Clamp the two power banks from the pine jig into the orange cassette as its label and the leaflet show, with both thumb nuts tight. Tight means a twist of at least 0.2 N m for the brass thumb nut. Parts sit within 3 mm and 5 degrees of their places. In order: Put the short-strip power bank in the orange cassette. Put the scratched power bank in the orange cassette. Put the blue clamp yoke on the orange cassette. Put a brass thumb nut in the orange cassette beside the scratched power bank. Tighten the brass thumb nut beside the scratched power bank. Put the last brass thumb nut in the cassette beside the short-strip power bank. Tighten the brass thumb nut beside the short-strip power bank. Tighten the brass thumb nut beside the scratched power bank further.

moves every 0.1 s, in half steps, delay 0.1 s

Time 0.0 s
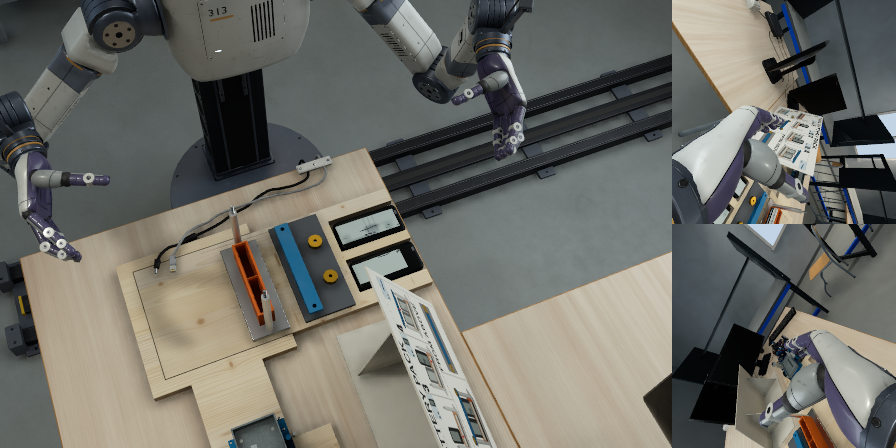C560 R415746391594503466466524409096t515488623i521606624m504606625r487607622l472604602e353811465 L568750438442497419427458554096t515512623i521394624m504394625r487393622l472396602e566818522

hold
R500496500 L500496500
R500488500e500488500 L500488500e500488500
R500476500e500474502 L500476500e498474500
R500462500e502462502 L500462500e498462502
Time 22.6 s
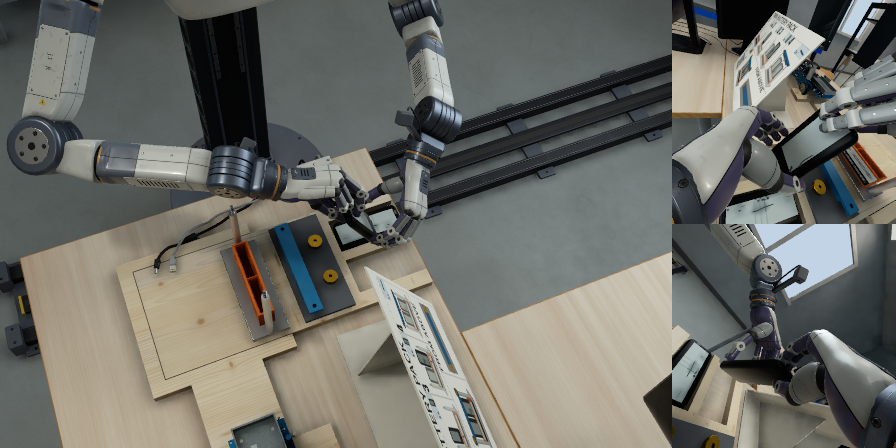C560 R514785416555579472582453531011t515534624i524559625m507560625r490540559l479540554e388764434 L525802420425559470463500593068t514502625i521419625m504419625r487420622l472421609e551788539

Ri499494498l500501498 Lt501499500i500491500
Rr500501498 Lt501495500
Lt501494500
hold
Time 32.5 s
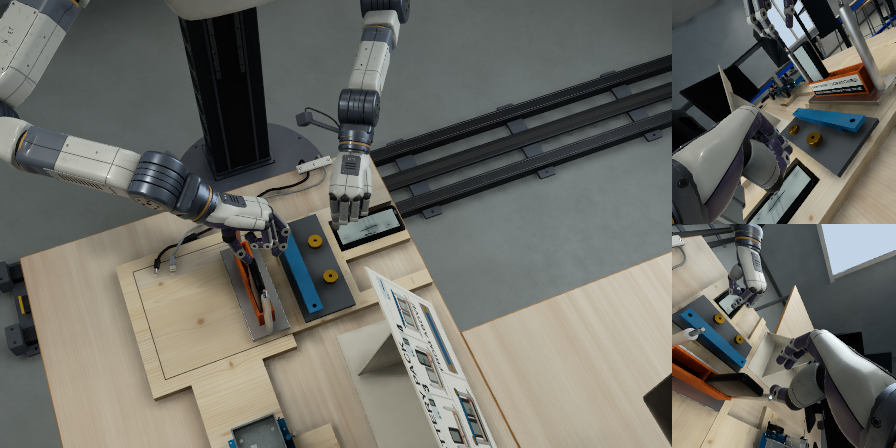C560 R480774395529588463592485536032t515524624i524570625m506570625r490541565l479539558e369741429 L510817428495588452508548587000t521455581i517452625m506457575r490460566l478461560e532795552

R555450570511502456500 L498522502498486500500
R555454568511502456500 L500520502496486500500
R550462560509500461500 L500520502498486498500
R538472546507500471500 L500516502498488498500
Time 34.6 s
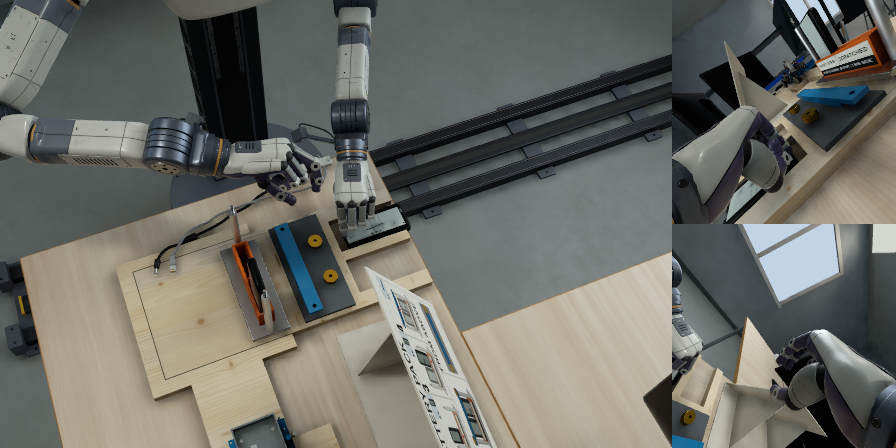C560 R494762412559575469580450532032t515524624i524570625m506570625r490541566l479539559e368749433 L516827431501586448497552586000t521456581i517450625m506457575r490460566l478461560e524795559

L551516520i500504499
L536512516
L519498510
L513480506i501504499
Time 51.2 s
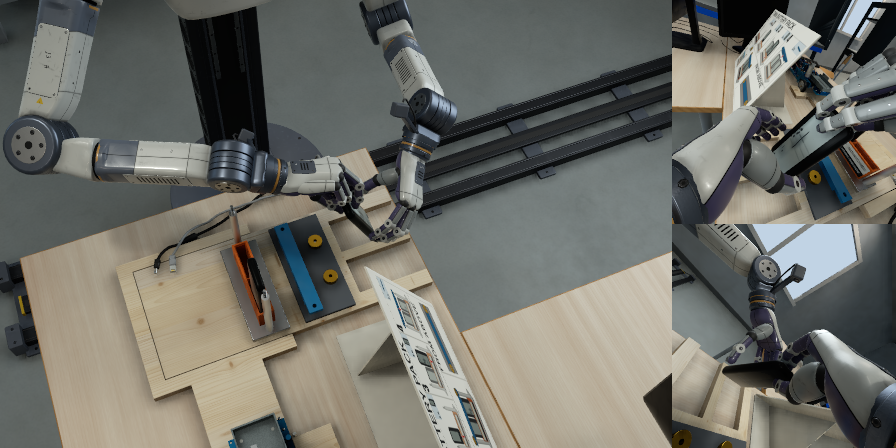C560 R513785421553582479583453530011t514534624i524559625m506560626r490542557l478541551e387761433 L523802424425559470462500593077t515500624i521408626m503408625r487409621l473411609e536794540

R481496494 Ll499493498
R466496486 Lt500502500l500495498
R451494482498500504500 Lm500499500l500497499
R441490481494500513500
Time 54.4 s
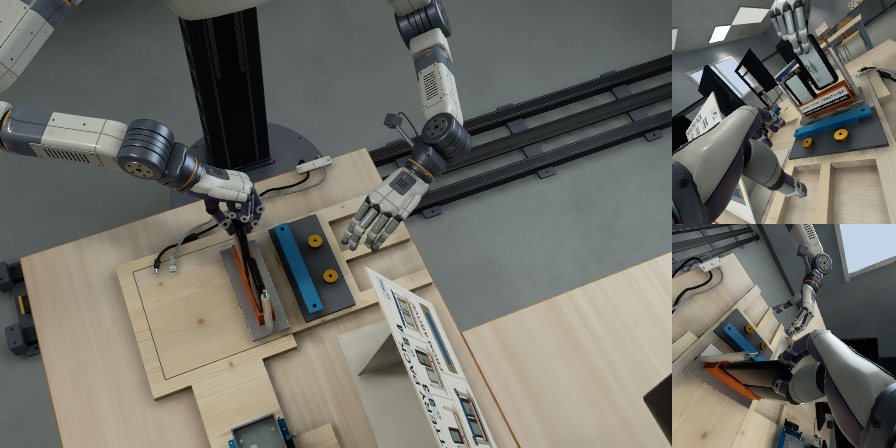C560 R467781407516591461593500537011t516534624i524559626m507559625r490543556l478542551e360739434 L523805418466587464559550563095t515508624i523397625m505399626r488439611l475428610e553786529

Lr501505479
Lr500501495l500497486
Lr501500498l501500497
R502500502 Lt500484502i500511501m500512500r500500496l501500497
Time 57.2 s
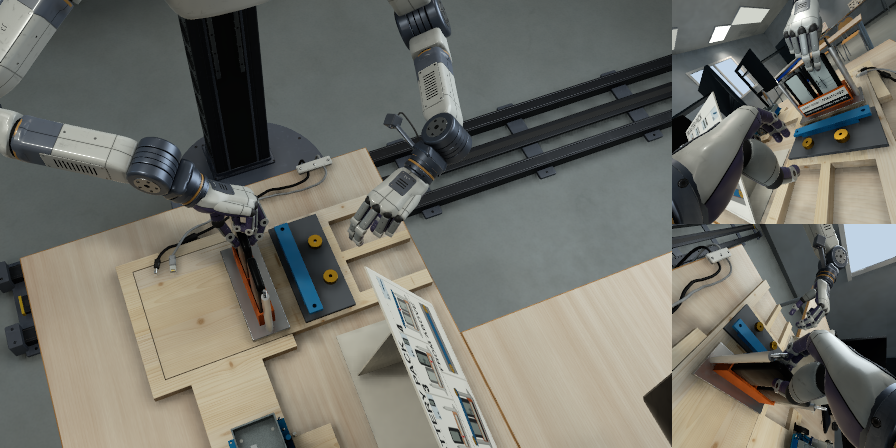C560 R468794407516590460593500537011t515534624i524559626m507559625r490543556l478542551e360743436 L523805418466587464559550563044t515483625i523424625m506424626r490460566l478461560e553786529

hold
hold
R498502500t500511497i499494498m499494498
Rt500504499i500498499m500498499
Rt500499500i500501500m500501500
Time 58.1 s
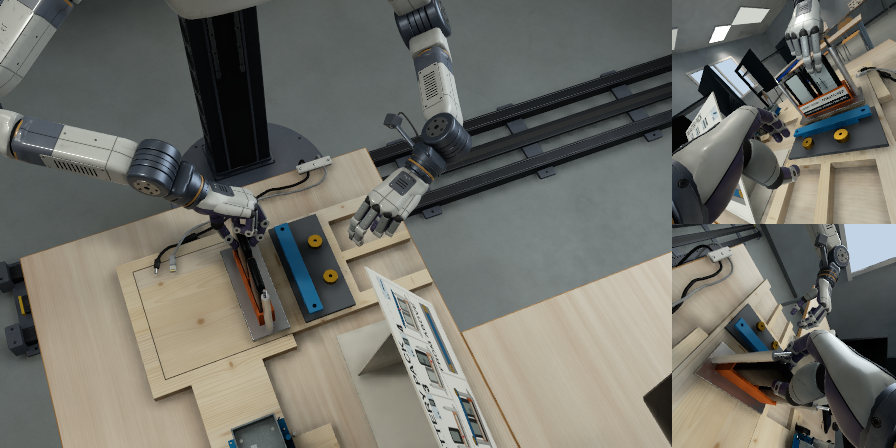C560 R468795407516590460593500537017t515530624i524562625m506562625r490543556l478542551e360744436 L523806418466587464559550563044t515483625i523424625m506424626r490460566l478461560e553786529

Rr500497504l500499503
R502496500t500495500i500505500m500506500r500498506l501497504 L498500500
R502480500i500506500r500499504l501499505 L490502497499504494500
R500458500 L479504492501508490500
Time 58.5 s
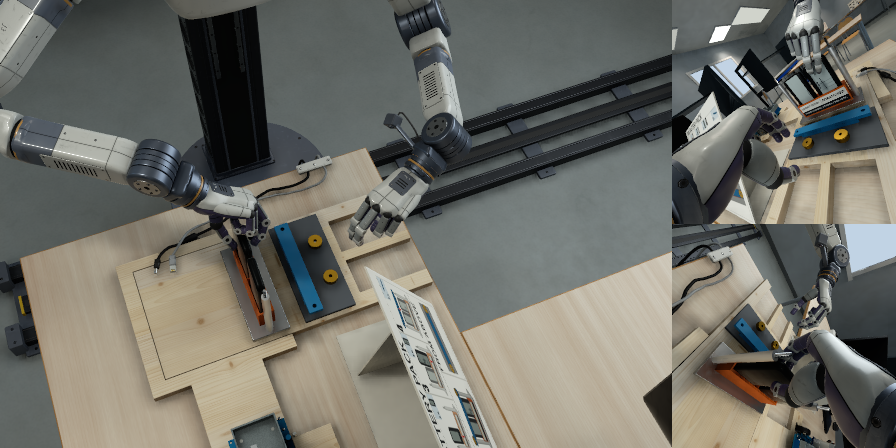C560 R468794407516590460593500537023t516528624i524566625m506566625r490540560l478540554e360744436 L523805418466587464559550563044t515483625i523424625m506424626r490460566l478461560e553786529

R496434498502502498500r500500502l500500503 L466506488504510483500
R491422495505504495500t500499500r500500502 L458508487506512481500
R474438483519510490500r500500502l500500502 L454508485505514477500
R458464471532516480500r500500502 L454510485505516477500
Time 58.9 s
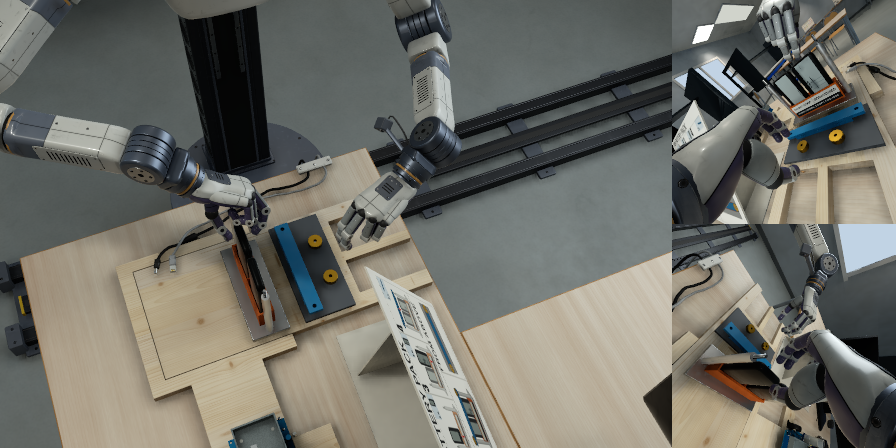C560 R468783407517590461593498536031t515524624i524571625m507570625r490540564l478539558e359740435 L517807416472591468568542560044t515483625i523424625m506424626r490460566l478461560e553785524

R447488462539520475500r500500502 L454510485505516477500
R443500459541522473500 L452510486506514479500
R442506457541524473500 L452508484504514479500
R444508452539524473500 L454508485503514477500
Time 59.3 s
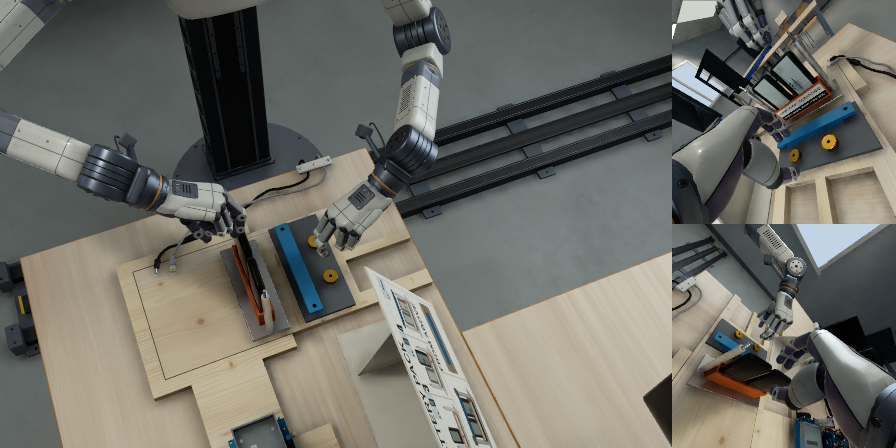C560 R459779401527594480595477521032t515524624i524571625m507570625r490540566l478539559e351737440 L508809413484595473579529554044t515483625i523424625m506424626r490460566l478461560e551783516

R448516438531524474500 L454510485505516477500
R452528421524526479500 L454512485505516477500e474492453
R465538412514526484500 L454510485506514479500
R475542410505522489500 L454510485506514479500
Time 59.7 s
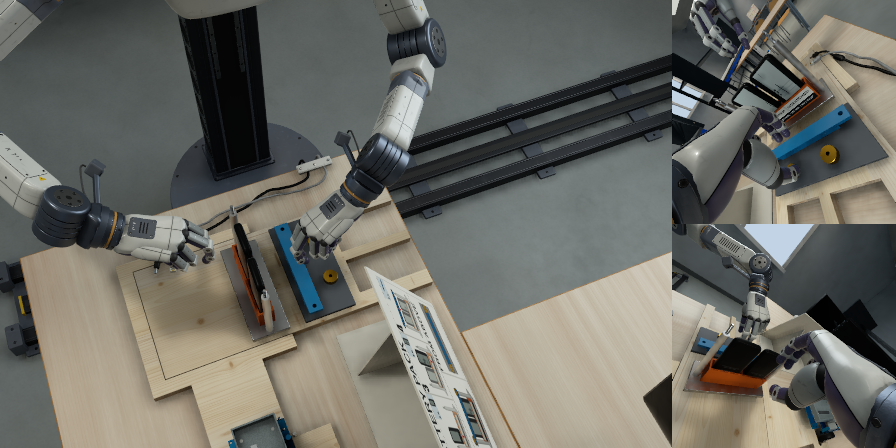C560 R449782390542591495591458498032t515524624i524571625m507570625r490540566l478539559e348740445 L500811411496597477588514545044t515483625i523424625m506424626r490460566l478461560e548781506

R483536426501518494500 L460508489504512481500
R488526447500512498500 L471506491502510486500
R495512472498508500500 L483502496501506492500
R499504490
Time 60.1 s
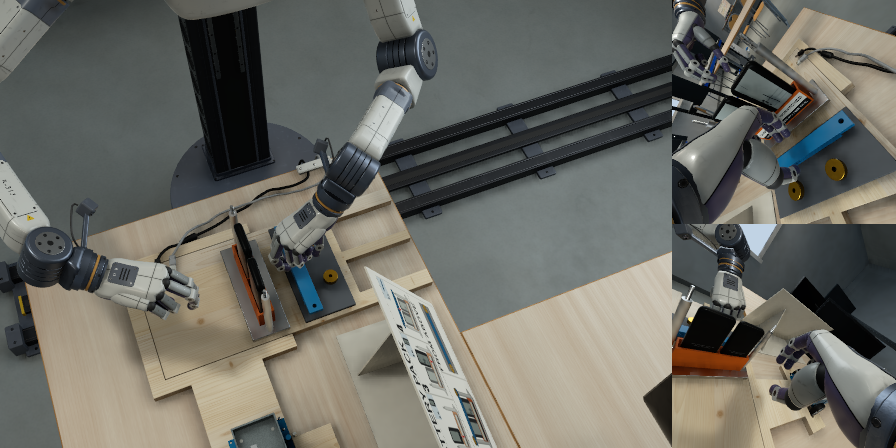C560 R445789374546588493587453485032t515524624i524571625m507570625r490540566l478539559e353745443 L492813408507598480592501538044t515483625i523424625m506424626r490460566l478461560e543779498

hold
hold
hold
R500500500t515506500i500511501m500505501r500500501
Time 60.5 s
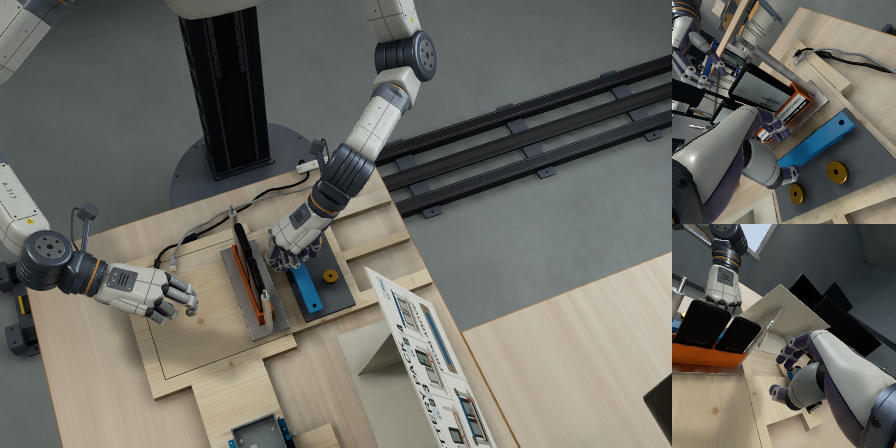C560 R444789373546588491587453484032t515524624i524571625m507570625r490540566l478539559e353746443 L491813408508598480593500537044t515483625i523424625m506424626r490460566l478461560e542779497

Rt539524493i502533497m500526504r499500517l500499506
Rt550544477i502554486m499558495r496527548l496508530
Rt536558462i502557474m498570479r493579546l487542544
Rt502560455i500536478m498553474r493598515l479573526
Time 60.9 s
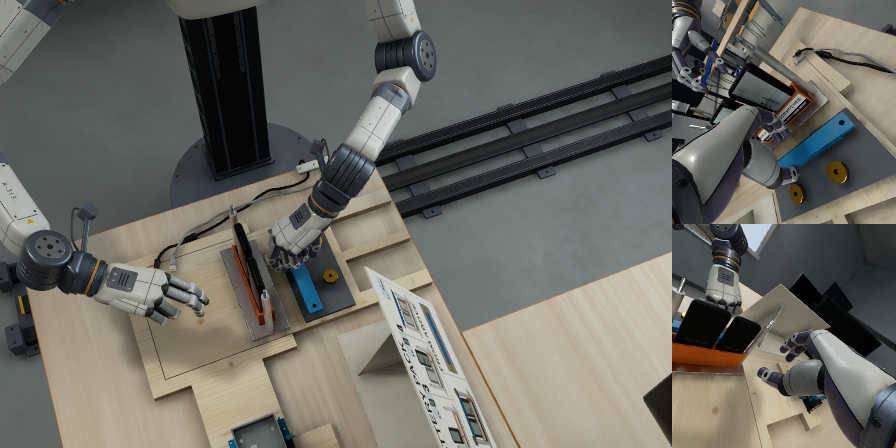C560 R444789373546589491587453484042t553544618i526603623m507598629r489541588l480539570e353746443 L491813408508598480593500537044t515483625i523424625m506424626r490460566l478461560e542779497

Rt489539469i500518485r496576484l484570499
Rt489518486i500503497m499505496r500525488l493536488
Rt496502499i496489510m499491508r500504497l499512491
Rt498487509i491459526m499451521r501474514l500496502
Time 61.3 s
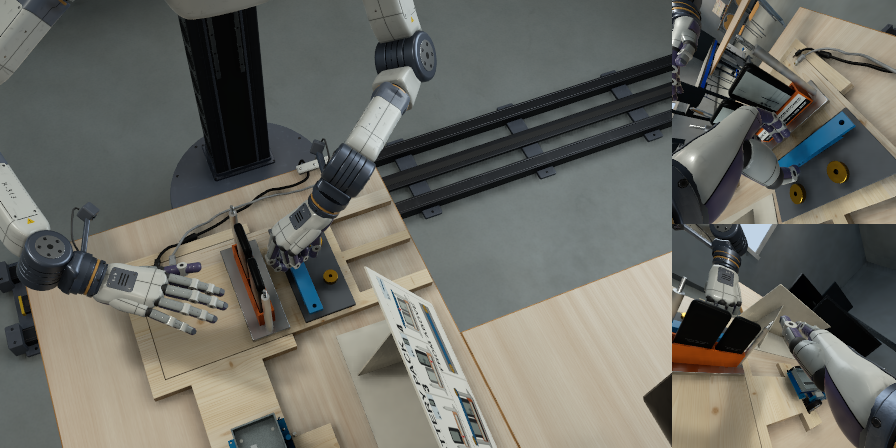C560 R444789373546589491587453484029t559602575i526641600m505651605r483639603l459614594e353746443 L491813408508598480593500537044t515483625i523424625m506424626r490460566l478461560e542779497

Rt489472513i491430525m500409501r504432510l506466512
Rt478459509i496423512m502411467r507409476l516431496
Rt469456497i499451501m503446450r506432451l518433466
Ri500478497m502483465l506461458
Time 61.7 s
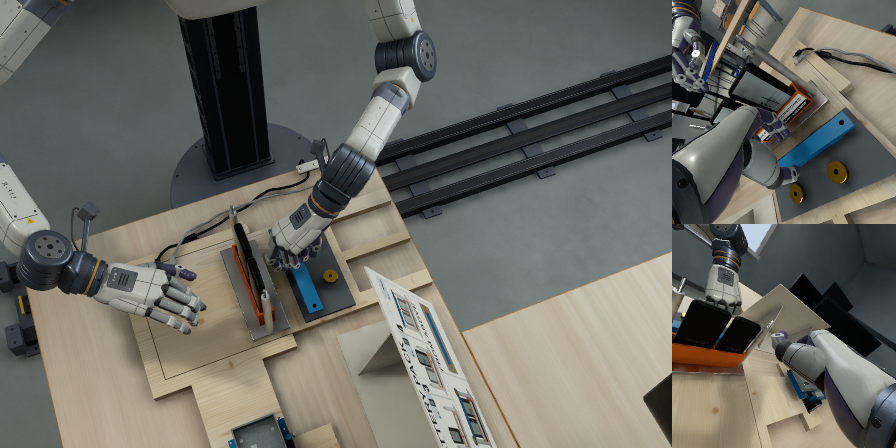C560 R444789373546589491587453484000t547577588i517574629m504560610r487568614l471579604e353746443 L491813408508598480593500537044t515483625i523424625m506424626r490460566l478461560e542779497

Rt485483494l504490474
Rt494496497r500499493l503500493
Rt497498499i500497499m500500499r500500496l501500496 L500502500
Rt498498499i501496499 L500512500
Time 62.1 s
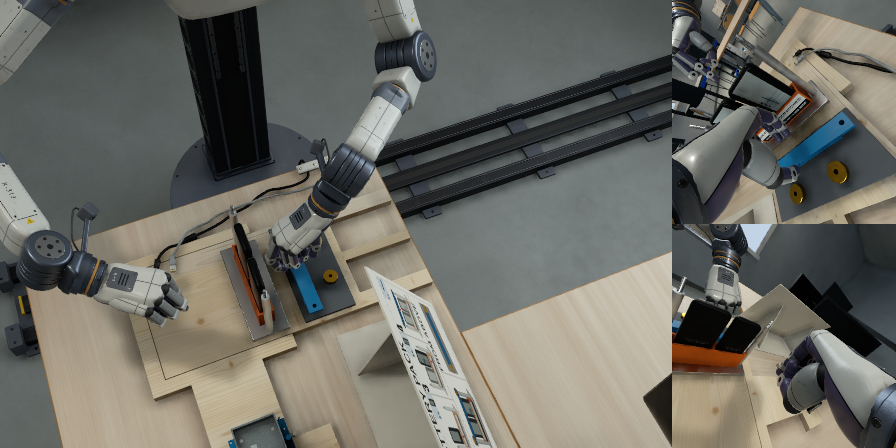C560 R444789373546589491587453484000t523546581i517552626m506543575r490540569l476538563e353746443 L491813408508598480593500537044t515483625i523424625m506424626r490460566l478461560e542779497

L500522500
Ri500498499 L500528500
L500530500t500494500i500504501m500506500
L500532500
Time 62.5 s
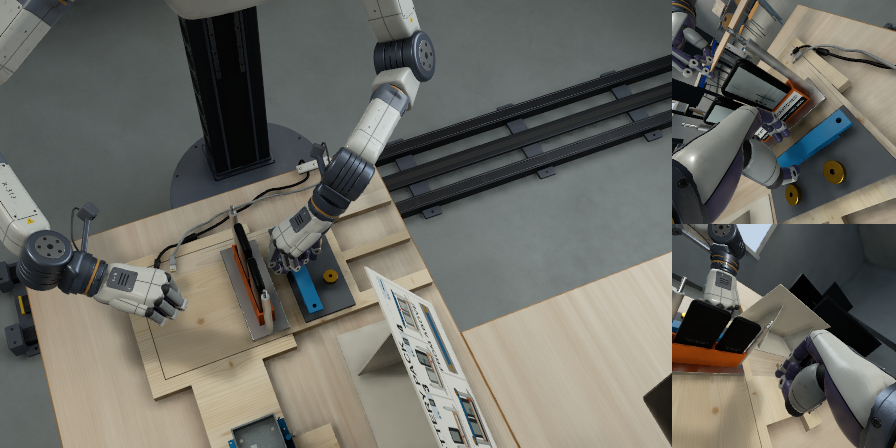C560 R444789373546589491587453484000t521545580i517548625m506544574r490540566l477539560e353746443 L492817408508598480593500537044t515483625i523424625m506424626r490460566l478461560e542780498

L500528500t500494500i500505500m500506500
L500516500t500495500i500507500m500506500
Lt500496500i500507500m500506500
Lt500496500i500506500m500506500
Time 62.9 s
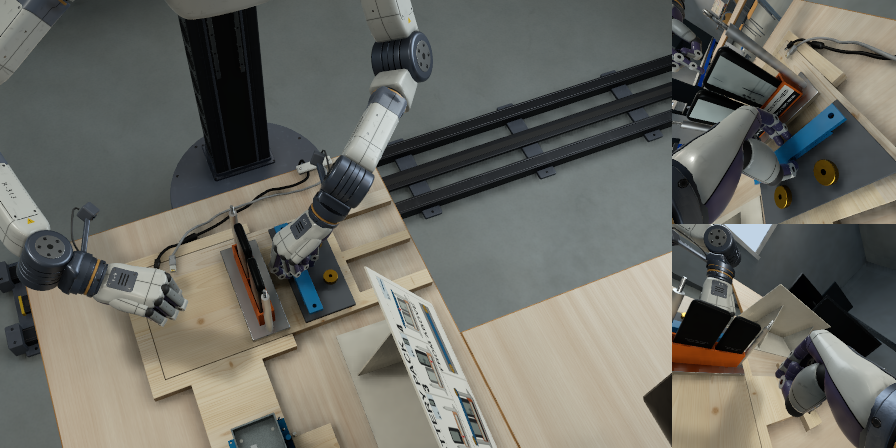C560 R444789373546589491587453484000t521545580i517548624m506544574r490540566l477539560e353746443 L492822408508598480593500537031t515476625i524430626m506431626r490460566l478461560e541781499

L500500500t500495500i500507500m500501500
Lt500499499i500502499m500502499
Lt500493498i500504499m500505498r500500499l501500499
Lt501486496i499507497m500508497r500500497l501500497
Lt502481495i499509498m500509497
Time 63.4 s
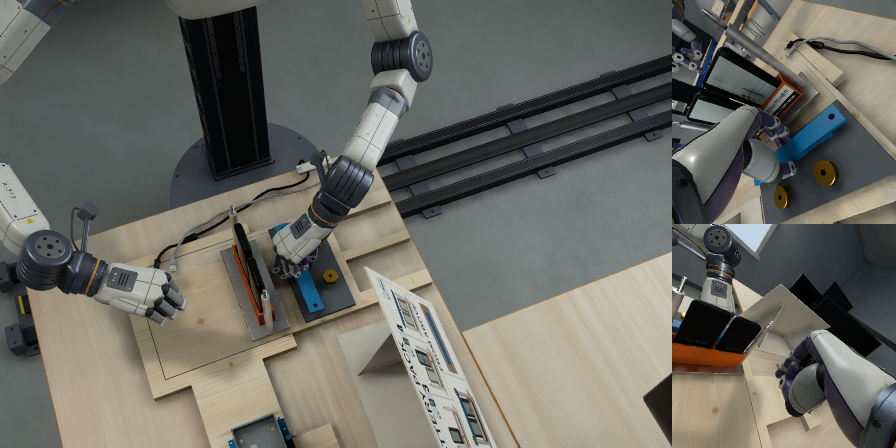C560 R444789373546589491587453484000t521545580i517548624m506544574r490540566l477539560e353746443 L491822408508598480593500537024t515474624i524435626m506435626r490460566l478461560e541781499

Li499509497r500500497l501500497
Lr500500497l501500498
Ll501500498
Lr500500497l500500498
hold
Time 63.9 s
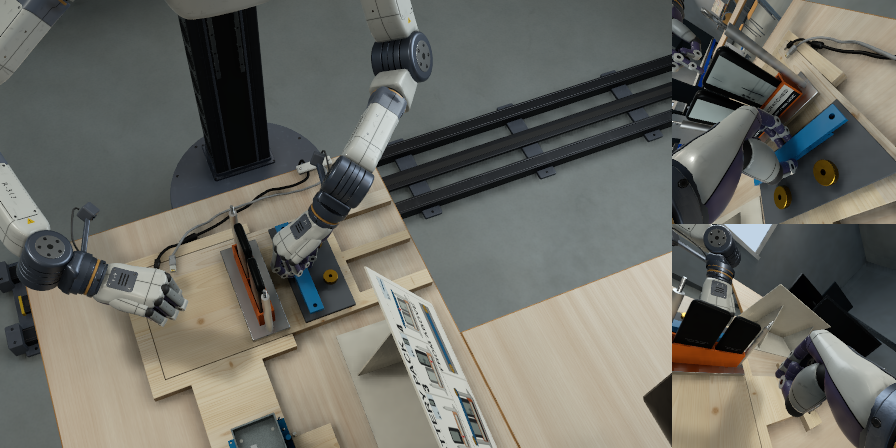C560 R444789373546589491587453484000t521545580i517548624m506544574r490540566l477539560e353746443 L492822408508598480593500537022t515473624i524436625m507436626r490460561l479460555e541781499

L500492500r500500497l500500498
L500476500
L500454500r500499498l500499498
L500434500
L500416500
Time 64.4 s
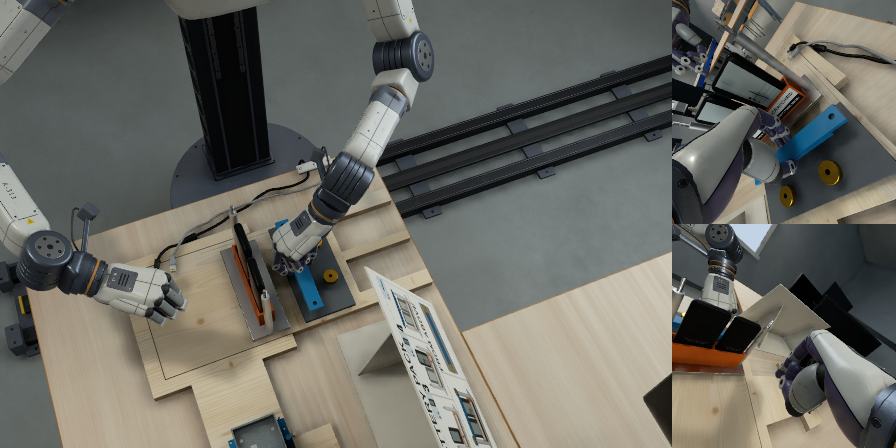C560 R444789373546589491587453484000t521545580i517548624m506544574r490540566l477539560e353746443 L492818408508598480593500537022t515473624i524436625m507436626r490460558l479460553e542780498

L500400500i498508498r500499499l500499499
L500392500e524464465
L498388500e531452460
R500500500500500498500 L494392499502500502500r499499499e523450457
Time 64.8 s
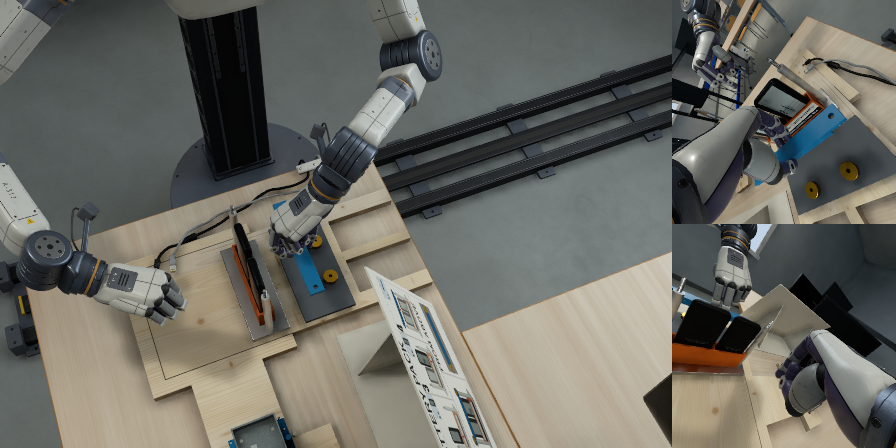C560 R444789373546588491587453484000t521545580i517548624m506544574r490540566l477539560e353746443 L492799408508598480593500537022t515473624i524436626m507436626r490459557l478459551e545775494

L487396494
L468420482
L440452467500502500500
L423486461
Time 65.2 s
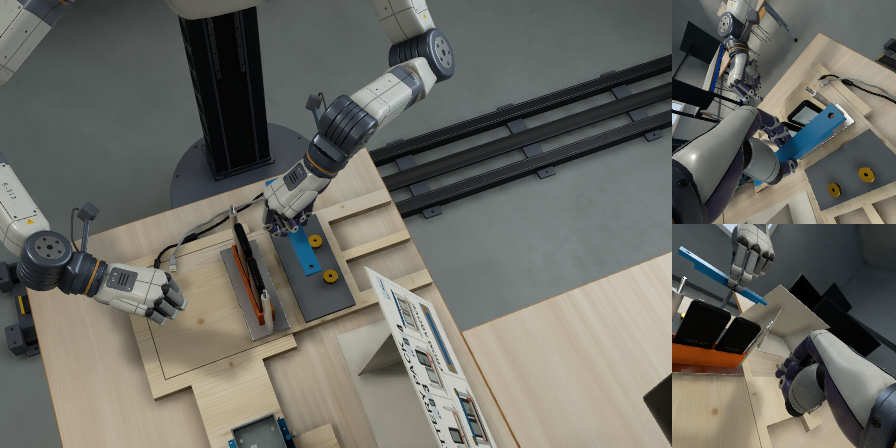C560 R444789373546588491587453484000t521545580i517548624m506544574r490540566l477539560e353746443 L489779407507598480593501537022t515473624i523436626m507436626r490458556l478459551e547766485

L425504463
L442512473500502500500
L457516481
L474514489
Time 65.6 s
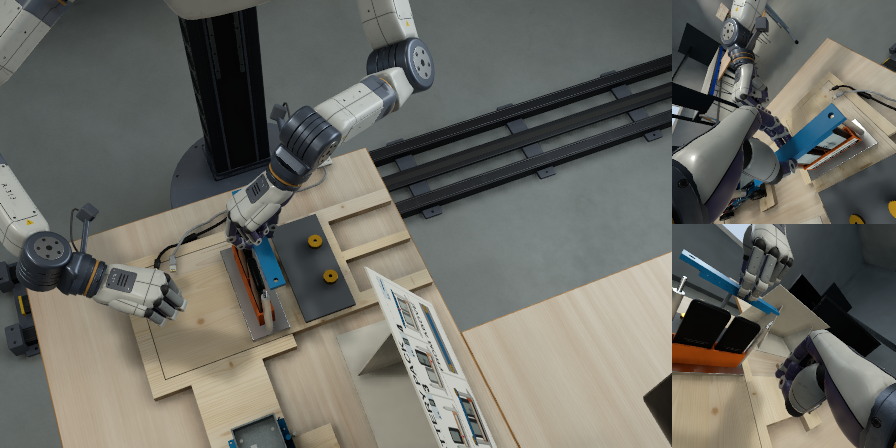C560 R444789373546588491587453484000t521545580i517548624m506544574r490540566l477539560e353746443 L474779399507598481593500536022t515473624i523436626m507436626r490458556l478459551e535762476

hold
hold
hold
L498502500498500498500
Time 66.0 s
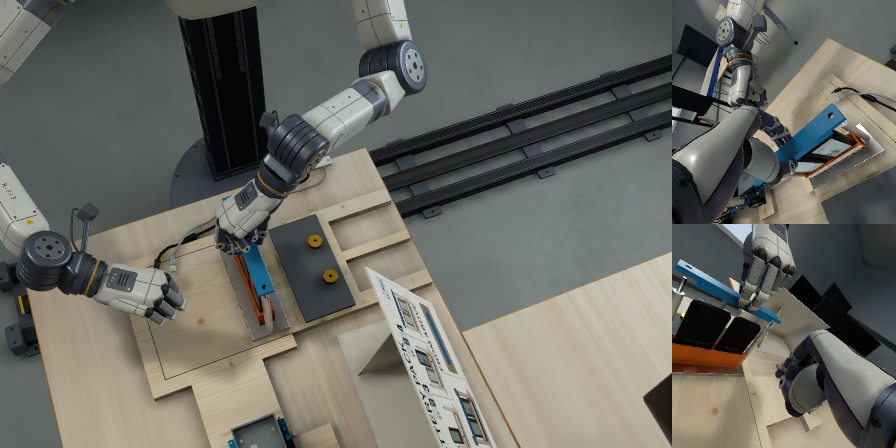C560 R444789373546588491587453484000t521545580i517548624m506544574r490540566l477539560e353746443 L471780398507598481594500535022t516473624i523436626m507436626r490458556l478459551e534762476

L498506498
L498508498
L498508500
L498506502
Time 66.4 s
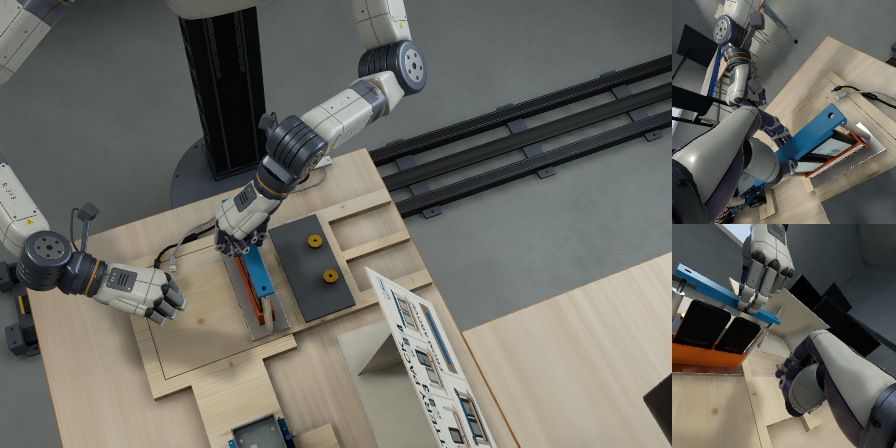C560 R444789373546588491587453484000t521545580i517548624m506544574r490540566l477539560e353746443 L471781398508598480594500535022t516473624i523436626m507436626r490458556l478459551e534763476

L500506502
L500508500
L500508500
hold
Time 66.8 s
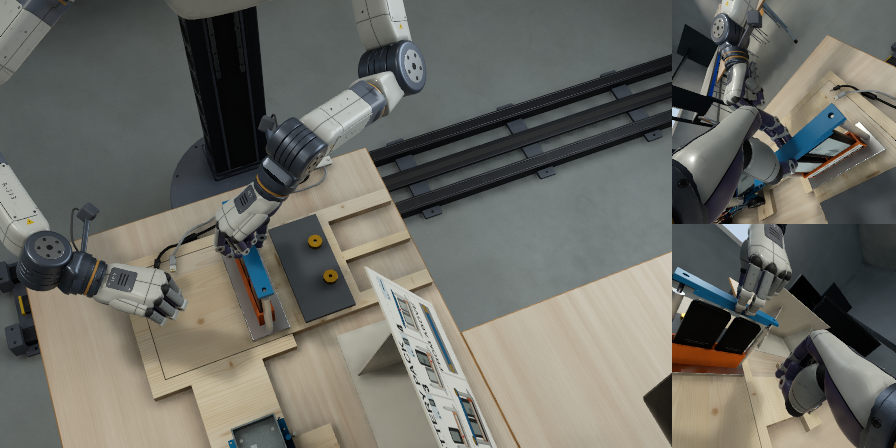C560 R444789373546588491587453484000t521545580i517548624m506544574r490540566l477539560e353746443 L471783398508598480594500535022t516473624i523436626m507436626r490458556l478459551e534763476

hold
L500500500
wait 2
L500506500
L500512500
L500516500
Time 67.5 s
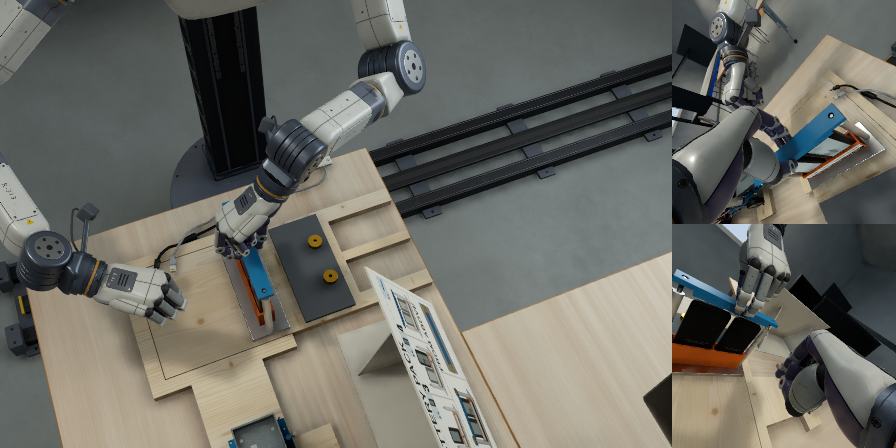C560 R444789373546588491587453484000t521545580i517548624m506544574r490540566l477539560e353746443 L471784398508598480594500535022t515473624i523436626m507436626r490458556l478459551e534764477

L500514500
L500514500
L500514500
hold
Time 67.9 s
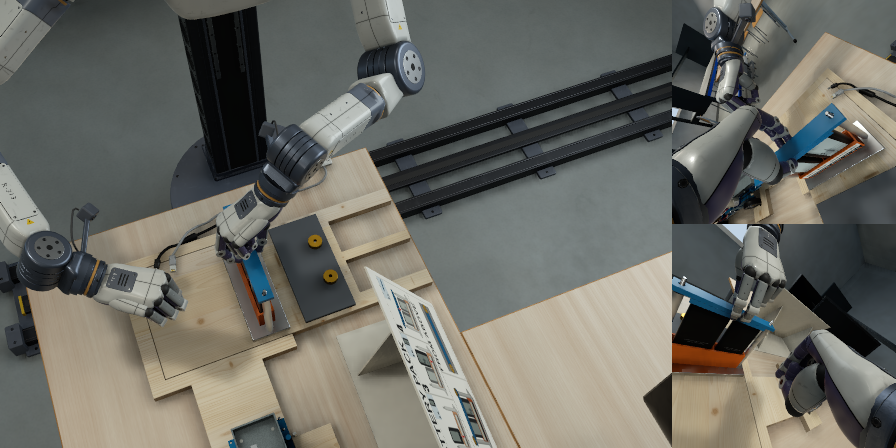C560 R444789373546588491587453484000t521545580i517548624m506544574r490540566l477539560e353746443 L471787398508598480594500535022t516473624i523436626m507436626r490458556l478459551e533765478

L500504502
hold
hold
L500500500
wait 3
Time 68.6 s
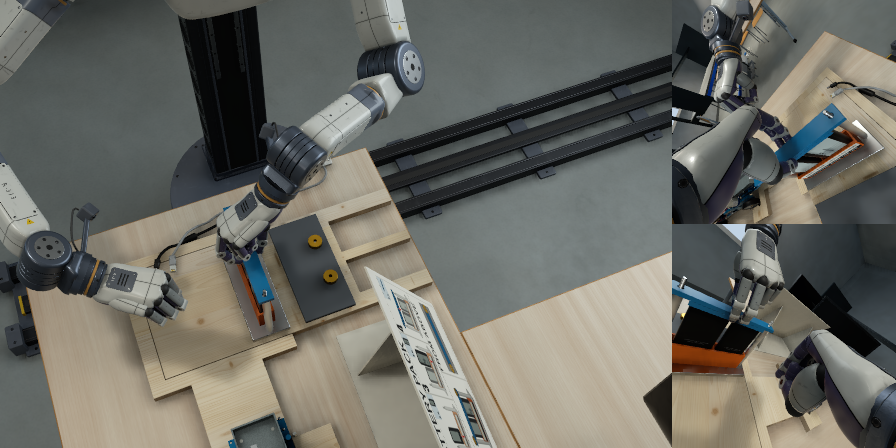C560 R444789373546588491587453484000t521545580i517548624m506544574r490540566l477539560e353746443 L471788398508598480594500535022t515473624i524436626m507436626r490457556l478459551e533765478

hold
L500500500
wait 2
Lt502483495r500499499
Lt501492498i500504499m499504498
Lt500501500i500499500m500499500r500501500
Lt500502500i500498500m500498500r500501500
Lt500504500i500496500m501496500
Lt500504500i500496500m500496500
Lt500503500i500496500m500496500r500500501
Lt500501500r500501504l501502503
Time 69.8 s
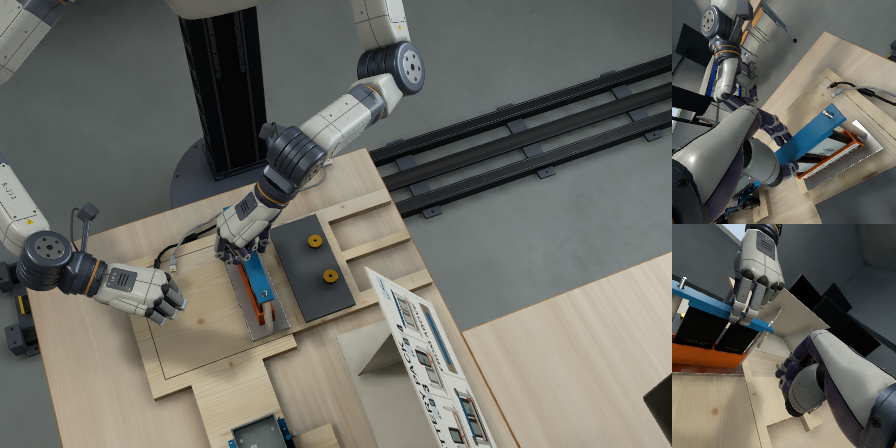C560 R444789373546588491587453484000t521545580i517548624m506544574r490540566l477539560e353746443 L471788398508598480594500535032t515477624i524431626m507431626r490458556l478459551e533765478

Lt500499500l501502505
L500494500t500502500i500497500m500497500r500501507
L500484500
L500470500r500500504l500500502
